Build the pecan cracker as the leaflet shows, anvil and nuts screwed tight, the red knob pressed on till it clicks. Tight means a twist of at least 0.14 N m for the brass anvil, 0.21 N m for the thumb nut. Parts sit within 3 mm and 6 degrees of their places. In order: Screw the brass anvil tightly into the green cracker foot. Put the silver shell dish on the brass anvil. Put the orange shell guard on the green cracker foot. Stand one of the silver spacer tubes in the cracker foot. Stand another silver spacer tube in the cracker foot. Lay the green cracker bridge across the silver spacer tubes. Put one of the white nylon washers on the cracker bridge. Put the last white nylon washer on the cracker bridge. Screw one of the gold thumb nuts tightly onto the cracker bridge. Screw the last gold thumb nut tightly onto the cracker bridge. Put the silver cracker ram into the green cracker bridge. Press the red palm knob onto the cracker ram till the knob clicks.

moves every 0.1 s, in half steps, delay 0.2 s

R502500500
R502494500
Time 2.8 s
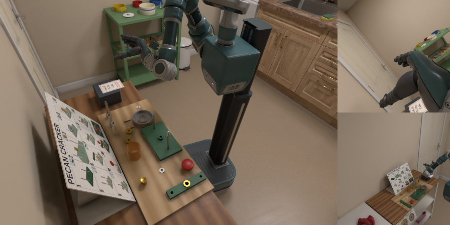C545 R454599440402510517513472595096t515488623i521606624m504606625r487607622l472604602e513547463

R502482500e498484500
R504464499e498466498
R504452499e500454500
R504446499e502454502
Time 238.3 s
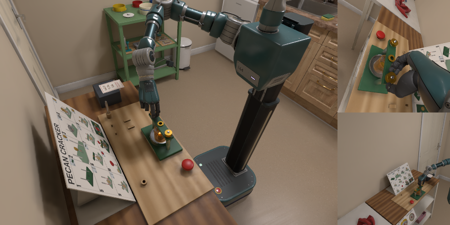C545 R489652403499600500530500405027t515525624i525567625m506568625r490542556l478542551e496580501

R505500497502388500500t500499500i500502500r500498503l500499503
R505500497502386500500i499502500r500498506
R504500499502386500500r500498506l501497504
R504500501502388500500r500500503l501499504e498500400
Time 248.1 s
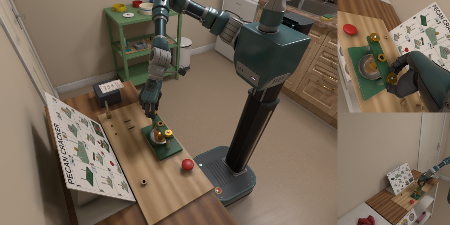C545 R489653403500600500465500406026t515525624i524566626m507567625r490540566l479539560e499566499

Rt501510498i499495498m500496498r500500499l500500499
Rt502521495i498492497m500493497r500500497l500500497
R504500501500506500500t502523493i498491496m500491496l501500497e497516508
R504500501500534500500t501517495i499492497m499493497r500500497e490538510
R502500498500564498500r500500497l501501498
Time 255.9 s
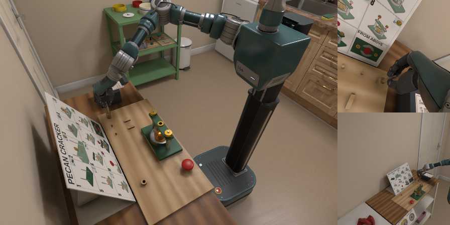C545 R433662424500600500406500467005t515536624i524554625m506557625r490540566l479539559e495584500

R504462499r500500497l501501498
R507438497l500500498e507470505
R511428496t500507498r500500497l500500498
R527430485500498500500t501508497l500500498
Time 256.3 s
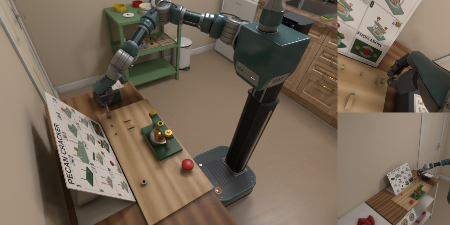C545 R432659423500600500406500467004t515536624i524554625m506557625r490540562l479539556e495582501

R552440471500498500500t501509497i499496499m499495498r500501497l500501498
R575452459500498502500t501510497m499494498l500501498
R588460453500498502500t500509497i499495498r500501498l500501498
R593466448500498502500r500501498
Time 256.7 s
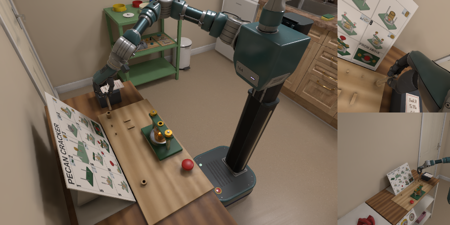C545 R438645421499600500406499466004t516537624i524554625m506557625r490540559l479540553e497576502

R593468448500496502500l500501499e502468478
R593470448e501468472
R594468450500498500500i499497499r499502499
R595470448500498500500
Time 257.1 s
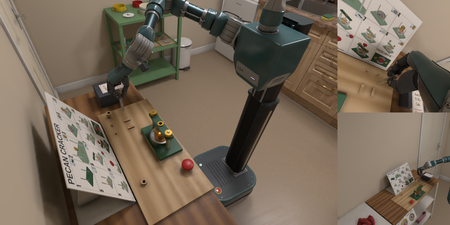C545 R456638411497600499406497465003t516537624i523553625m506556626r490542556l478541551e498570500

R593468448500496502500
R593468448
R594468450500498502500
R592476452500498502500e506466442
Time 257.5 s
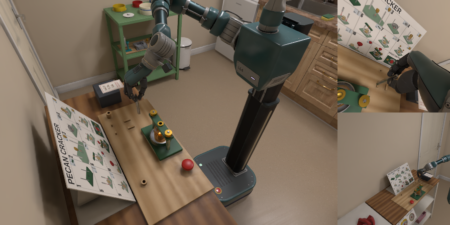C545 R475631400496600499407496463003t516537624i523554625m506556626r490543556l478542551e498564491

R586486453e507470438
R566506463500498500500e501488447
R534530482e496506469
R509536496e492516488
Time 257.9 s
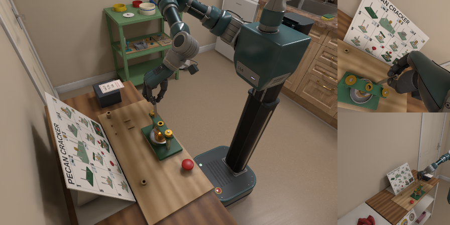C545 R493627391494600499408494462003t516537624i523554625m506556626r490543556l478542551e499557479

hold
hold
R504498499
Rt499508498m500494497
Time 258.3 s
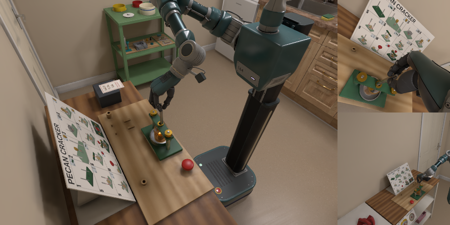C545 R497632389495600499408495461003t516537624i523554625m506556626r490543556l478542551e498558474

R502500500502500502500
R501500504501500506500
R501500504501500508500
hold
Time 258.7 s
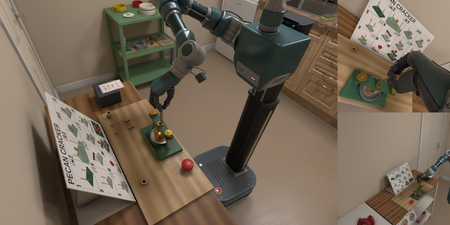C545 R497632389494600499408494461003t516537624i523554625m506556625r490543556l478542551e498558474

hold
R504500499
hold
R502500500502500498500
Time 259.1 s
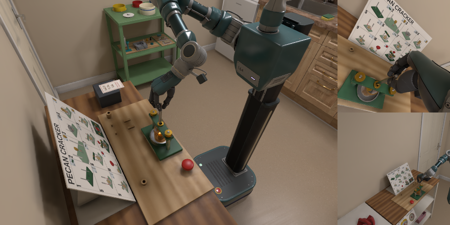C545 R497632389491600499408491461003t516537624i523554625m506556625r490543556l478542551e499558474

R500502500503500494500
R500502500503500494500
R500504500501500496500t498508497
R502504498
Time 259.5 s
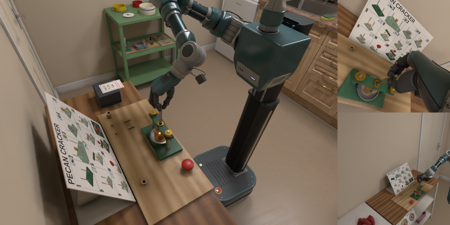C545 R497633389493600500408494461003t516537624i523554625m506556625r490543556l478542551e498558474

R504506499
R504508499
R504508499
R502506498
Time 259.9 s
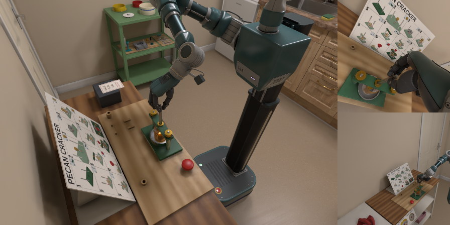C545 R496634389494600500408495461003t515537624i523554625m506556625r490543556l478542551e498559474

hold
R502500500
hold
hold
R502516498
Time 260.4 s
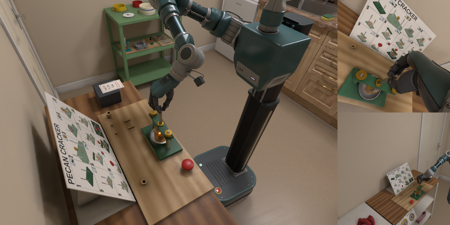C545 R496635389494600501408495461003t515537624i523554625m506556625r490543556l478542551e498560474

R502536498
R504550499
R504550499
R502546500
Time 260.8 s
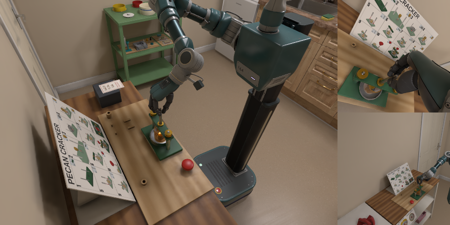C545 R496642389494600501408495461003t515537624i523554625m506556625r490543556l478542551e496563472

R502540500
R504528499
R504518499
R502508500
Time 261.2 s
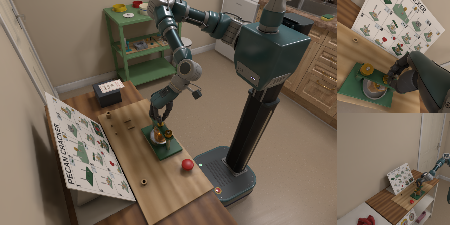C545 R496649390494600501408495461003t515537624i523554625m506556625r490543556l478542551e495567470

R502504500
hold
hold
Rt499506498i500498499m500496498
Rt499502500i500499500m500499500
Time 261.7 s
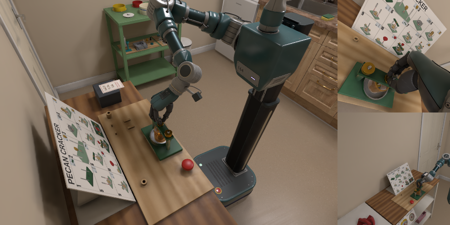C545 R496651389494600500408495461003t515537624i524553625m506556625r490543556l478542551e494569470

Rt500499500i500501500m500501500
Rt500499500i500502500m500501500
Rt500498500i500502500m500502500
Rt500498500i500503500m500502500
Rt500494500i500508500m500506500r500499501l500499501
Rt500492500i500511500m500510500r500499502l500500503
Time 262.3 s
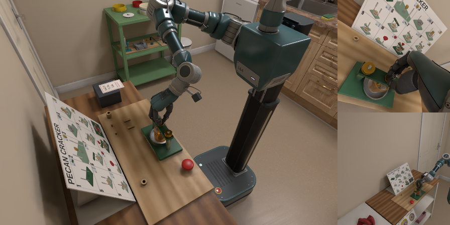C545 R496651390494600500408495461008t515534624i524556625m506558625r490543556l478542551e494569470

Rm500508500r500498506l500499503
Rr500499504l501498506
Rr500498506
Rr500499505l500500503
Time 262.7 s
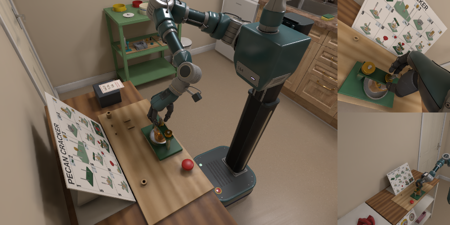C545 R496651390494600500408495461025t515527624i524566625m506567625r490541560l478541554e494569470

Rm501500500r500499503l501500502
Rr500500502
Rl501500501
Rl500500501
hold
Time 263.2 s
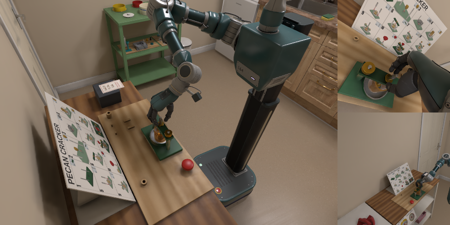C545 R496651390494600500408495461026t515526624i524567625m507567625r490540566l479539559e494569470

R504494499t500497500i500503500m500503500
R504472499t500492500i500509500m500508500
R505448497500498500500t500487500i500514500m500513500
R512438488500494500500t500487500i500513500m500513500e515460505
R525446472500488498500e514466490
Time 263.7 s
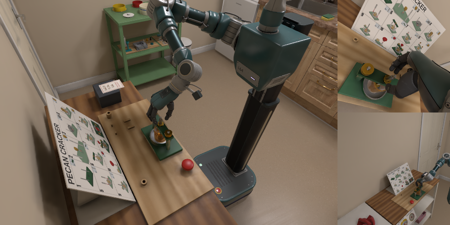C545 R496648389494600500408495461037t515521624i524573625m507573625r490540566l478539560e495568470

R542486447502480498500t500495500i500504500
R554530428502472498500
R561554422501468496500
R561556422501466496500
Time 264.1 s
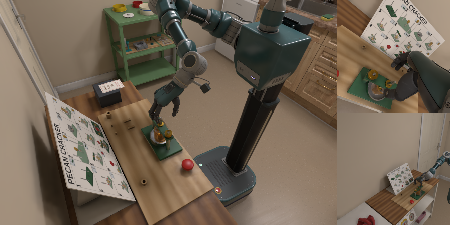C545 R504643380495600501414497449059t515510624i524584625m507583625r490540566l478539560e497563463

R563556422501466496500
R565558424499468496500
R558562429498470498500
R550566440498474498500
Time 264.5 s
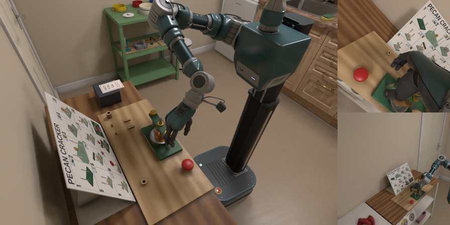C545 R517654364499600501429500430059t515510625i524584625m507583625r490540566l478539560e498572448

R531564463500484498500
R513556486
R502534498
hold
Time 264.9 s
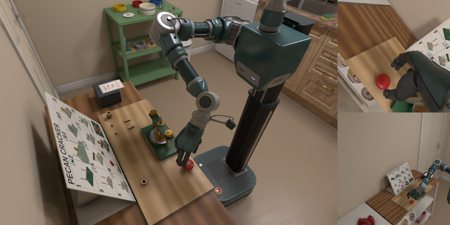C545 R523666355500600501438501421059t515510625i524584625m507583625r490540566l478539560e499580439

hold
hold
R502516502498500500500e500508498
R501532504
R502538502
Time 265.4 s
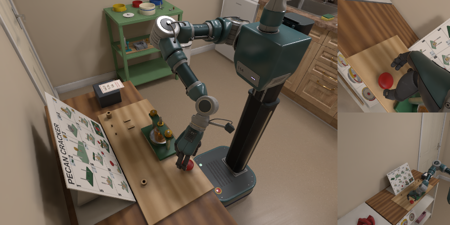C545 R523669355500600501438501422059t515510625i524584625m507583625r490540566l478539560e499583438

R502532500
R502520500
hold
hold
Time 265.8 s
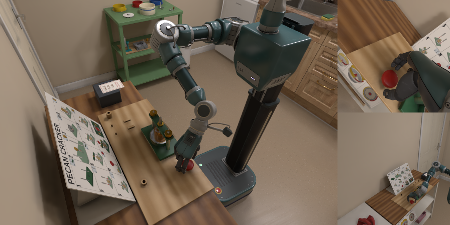C545 R523676356500600500438500422059t515510625i524584625m507583625r490540566l478539560e499587437

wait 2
Rt500504500i500497500m500497500
Rt500506500i500495500m500495500
Ri500495500m500495500
Rt500504500i500495500m500495500
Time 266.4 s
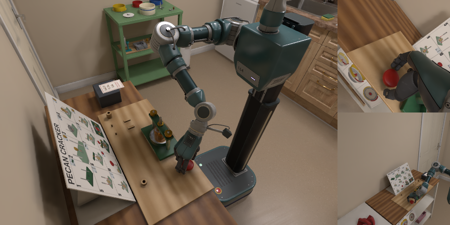C545 R523677356500600500438500422056t515511625i524583625m507582625r490540566l478539560e499588437

Rt500504500i500495500m500495500
Rt500504500i500495500m500495500
Rt500504500i500495500m500495500
Rt500499500i500498500m500499500
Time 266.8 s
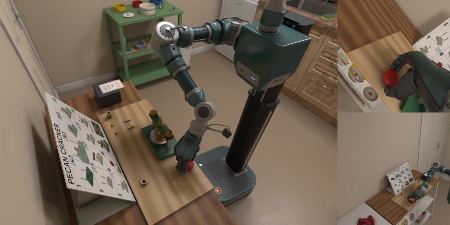C545 R523677356500600500438500422044t515517625i524576625m507576625r490540566l478539560e499588437

Rt500504499m500498499
Rt501509498i499497499m499496498r500500498l501500498
R502496500t501513498i499495499m499495498r500500497
R502474500l501500497
R502448500i500494499m500494499r500500497l501500497
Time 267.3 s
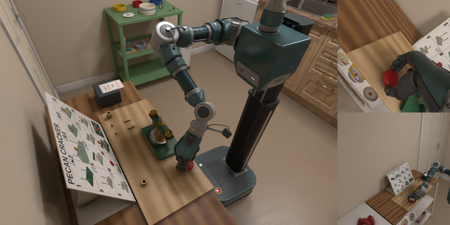C545 R523676356500600500438500422041t515518624i523574625m506574625r490540564l479539558e499588437

R502424502r500500497
R496412509l500500498
R483410525r500500497l500500498
R470418541500498500500
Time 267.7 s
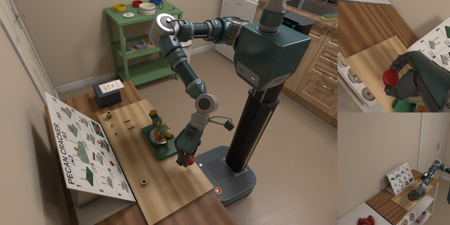C545 R523665356500600500438500422041t515518624i524574625m506574625r490540561l479539555e499581439

R459428556t500512498r500501497l500501498
R451438566500496500500
R449442570e494462601
R447444570r500501499l500501498e500464602
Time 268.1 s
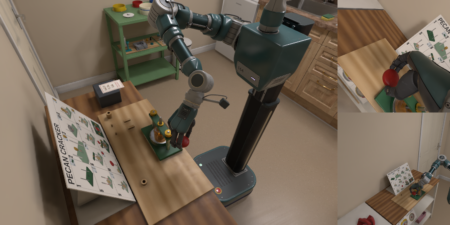C545 R516649366500600499439500421041t515518624i524574625m506574625r490540558l479540553e497570453

R449444568500498500500
R449446568
R449456566502496500500r500501499l500501500
R455474559
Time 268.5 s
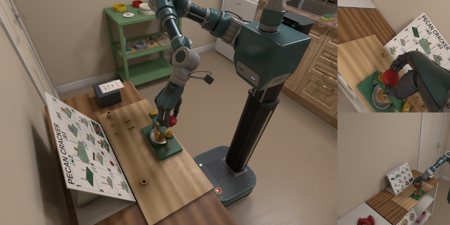C545 R504637380500600499440499420041t515518624i524574625m506574625r490541557l478541551e496562474

R473506536
R492530511
R502528498
hold
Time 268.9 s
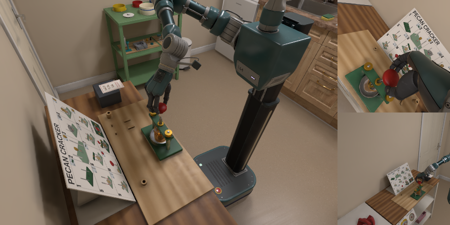C545 R496634391501600499441500419041t515518624i524574625m506574625r490542556l478542551e498563490

hold
hold
R503504496501500504500
R503508492503500509500e501490482
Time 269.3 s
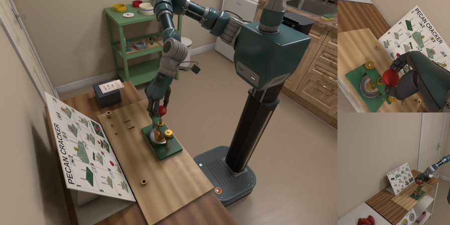C545 R496637390500600500441500419041t515518624i524574625m506574625r490542556l478542551e497564489

R505510493503500507500e501492484
R505510495e497502491
R504512501
R502512500
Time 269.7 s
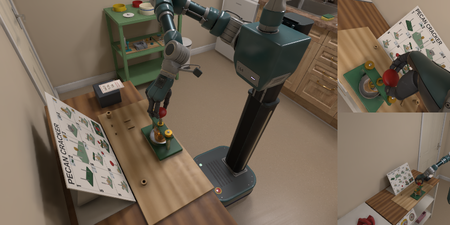C545 R496639389497600501441499419041t515518624i524574625m506574625r490542556l478542551e497563487

R502514498
R502516498
R502512498
hold
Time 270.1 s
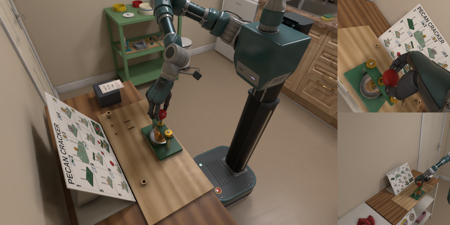C545 R496642389497600501441499419041t515518624i524574625m506574625r490542556l478542551e496565486

hold
Rt500515498i499492499m500492498r499501500
Rt501526494i498487498m500487496l501499501
R504508499t503536489i498482496m500482494
R504514499t503536488i498482495l501500500
R504520501t504537488i498481495m499481494
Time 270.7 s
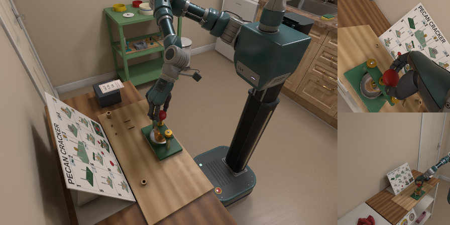C545 R496643389497600501441499419040t514519624i524573625m506573625r490543557l478541552e496566486

R502526500m499481493r500500499l500501499
R502530500502500498500
R502532502
R502532502
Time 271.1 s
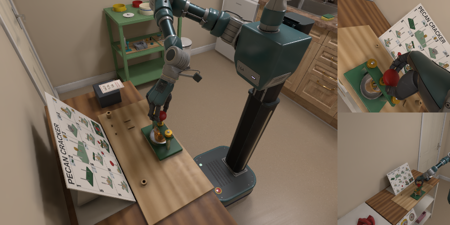C545 R496643389496600500442498419039t514519624i524573625m506573625r490543556l478542551e496567486

hold
hold
R502520500t504533490i498484496m500484495
R504510501t504529492i498486497m500486496
R504502499t503526494i498488498m500487497
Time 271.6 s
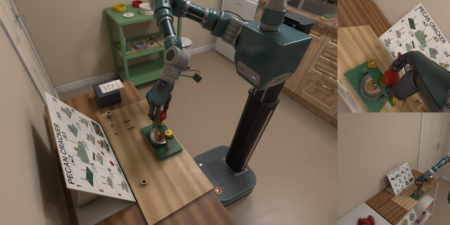C545 R496643389496600501441498419039t514519624i524573625m506573625r490543556l478542551e496567485

R504494501t503524495i499489498m500488497
R504486501t503522495m500488497
R504482501t502521496i499489498m500489497
R504484499i498490498
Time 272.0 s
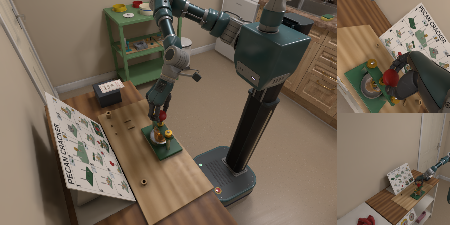C545 R496643389497600502441500419039t514519624i524573625m506573626r490543556l478542551e496566485

Rt501520496
R504498499m500490497
Ri499491498
hold
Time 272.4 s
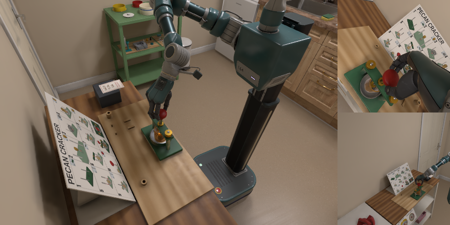C545 R496640389497600501442499419040t514518624i524573625m506573626r490543556l478542551e496565486

R502506500t501519496
R500512500
R500514500
R502508500
R504504501
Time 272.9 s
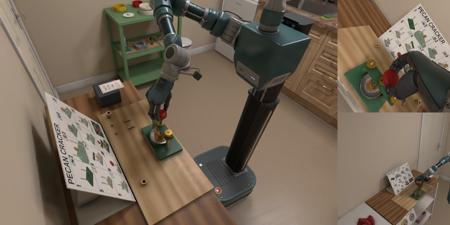C545 R496642389497600501442499419040t514518624i524573625m507573626r490543556l478542551e496566486

hold
hold
hold
hold
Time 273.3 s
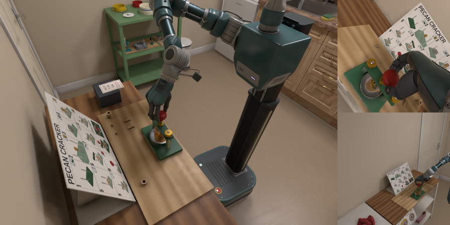C545 R496643389497600501441499419042t514517625i524573626m507573626r490543556l478542551e496566486

Rt500510499i500496500m500495499
Rt500499500i500499500m500499500
Ri500501500m500501500
R502502498t500499500i500502500m500502500
Rt500499500i500503500m500502500
Rt500498500i500503500m500503500
Rt500494500i500507500m500508500r500500503l501498502
Rt501496500m500506500r500499504l500499503
Ri499504500r501497505l501498506
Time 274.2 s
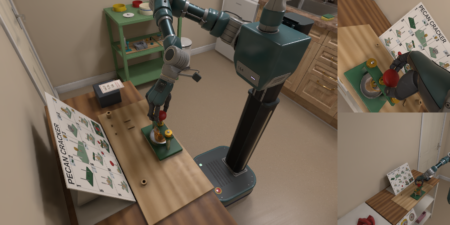C545 R496643389497600501441499419046t514515625i524576626m507576626r490543556l478542551e496567486

Rr500498506l500499504
Rr500500504
Rr500501503l500500502
Rr500500502
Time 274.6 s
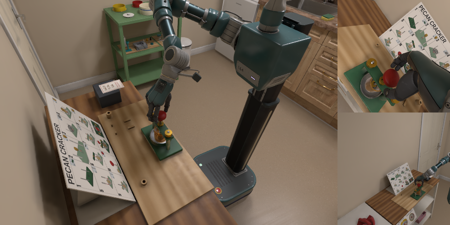C545 R496643389497600501441499419056t515511625i524582626m507582626r490540562l479540556e496567486

hold
Rr500499501l500500501
R506486501t500495500i500506500m500506500r500500501
R508464503t500489500i500511500m500512500
R518446515t500485500i500514500m500515500l501500501e518466524
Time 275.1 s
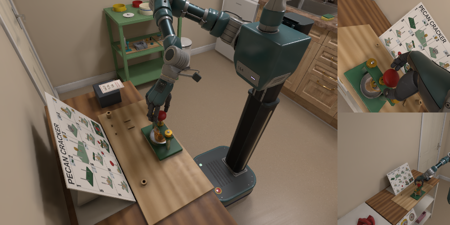C545 R496643389497600501441499419056t515511625i523582626m507582626r490540565l478540558e496567486

R535442533t500489500
R549444545l501499501
R552446550
R547452545
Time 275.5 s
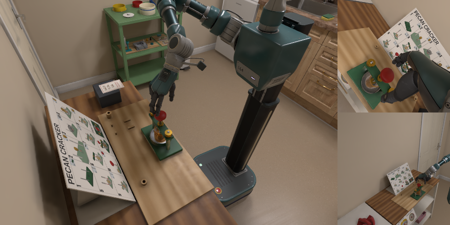C545 R501633394497600501441499419086t515496625i523597626m507597626r490540566l479540559e499561491

R538460537
R526474523
R515488509
hold
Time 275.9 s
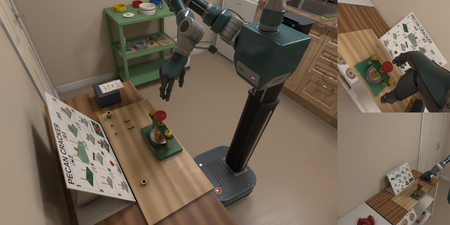C545 R509623404496600501441499419087t515496625i523597626m507598626r490540566l479539560e504557501

R502500498
hold
hold
hold
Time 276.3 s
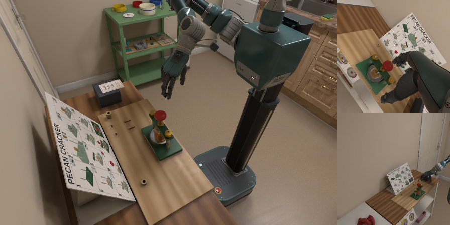C545 R510622404497600501441499419087t515496625i523597626m507598626r490540566l479539560e505556502

hold
hold
hold
hold
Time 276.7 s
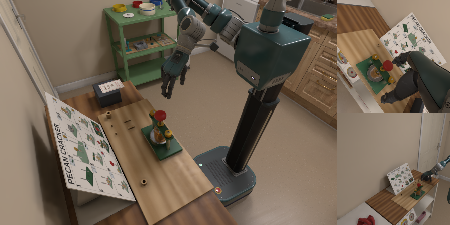C545 R510622404497600501441499419087t515496625i523597626m507598626r490540566l479539560e505556502

hold
hold
hold
hold
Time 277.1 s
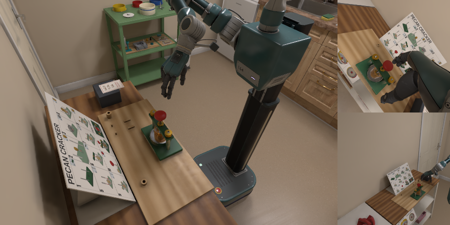C545 R510622404497600501441499419087t515496625i523597626m507598626r490540566l479539560e505556502

done
